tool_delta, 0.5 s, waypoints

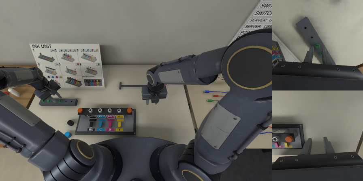R 83 590 306, 0 100 0, 100 0 8, 35. L -488 679 376, 0 100 0, -59 0 -80, 24. Base. Head 0 57. Camera 1546, 0 84 54, 100 0 0

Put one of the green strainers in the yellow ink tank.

R513647484500500431500 L500500500 B500500500
